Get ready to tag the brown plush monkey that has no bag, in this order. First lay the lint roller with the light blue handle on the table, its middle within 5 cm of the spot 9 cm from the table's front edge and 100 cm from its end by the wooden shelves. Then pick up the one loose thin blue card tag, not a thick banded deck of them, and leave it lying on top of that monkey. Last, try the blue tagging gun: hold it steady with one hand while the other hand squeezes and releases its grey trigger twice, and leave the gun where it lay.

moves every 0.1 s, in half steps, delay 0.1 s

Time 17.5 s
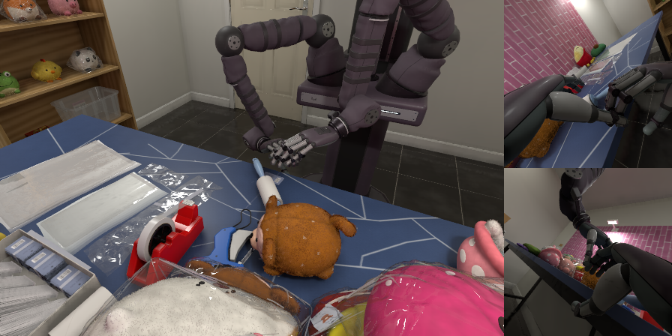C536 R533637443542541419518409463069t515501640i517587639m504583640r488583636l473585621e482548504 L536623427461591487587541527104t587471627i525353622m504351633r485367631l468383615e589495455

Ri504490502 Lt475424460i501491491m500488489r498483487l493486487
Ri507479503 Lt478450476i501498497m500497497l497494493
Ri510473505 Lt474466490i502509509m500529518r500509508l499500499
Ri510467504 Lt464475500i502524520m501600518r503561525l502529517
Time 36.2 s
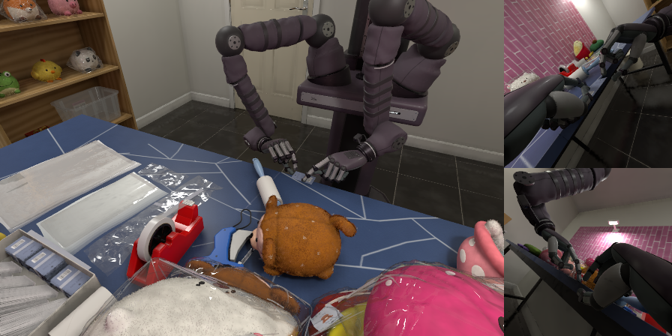C536 R536637441542542420520409463005t515526639i515557641m507535580r491532570l478532562e483548502 L559643428458590487585544528000t534412606i529383640m506468567r491471561l478470556e584517442

R520498469t500503500i500495500
R515498480t500503500i500495500
Rt500504500i500495500 Li499506502
Ri500495500
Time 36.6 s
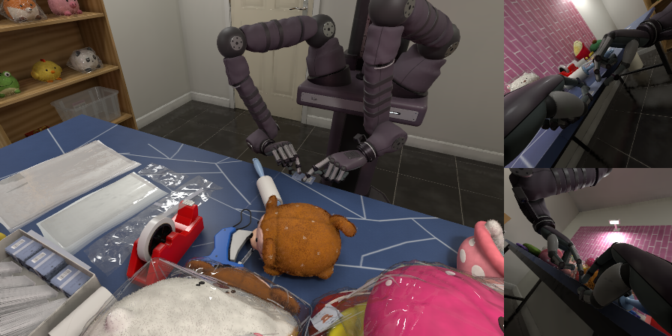C536 R538637437542542420520409463000t515530639i515551641m507535580r491532570l478532562e484549499 L559643428458590487585544528000t534412606i529383640m506468567r491471561l478470556e584517442

Rt500504501i500495500
Rt500504500i500499499 Li499505502
Rt500504500i500500499
Rt500501499i500497499
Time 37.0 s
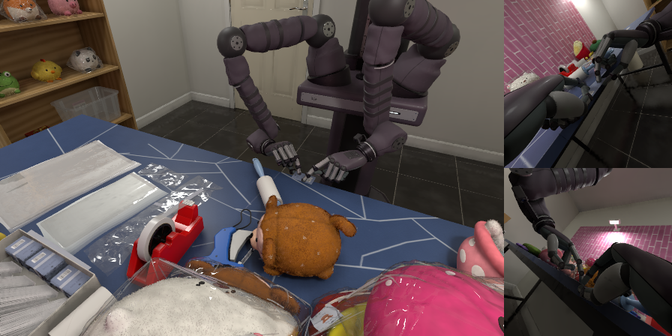C536 R538637437542542420520409463000t515534640i515550641m507535580r491532570l478532562e484549499 L559643428458590487585544528000t534412606i529383640m506468567r491471561l478470556e584517442

Rt500505498i501492497m500500499r500501499
Rt501509497i502487495m500500496r500500496l500501497
Rt501513496i503485493r500500496l500500497
Ri502486494m500500496r500500496l500500497 L506490499
Rm500500496r500501496l500501497 L513468494
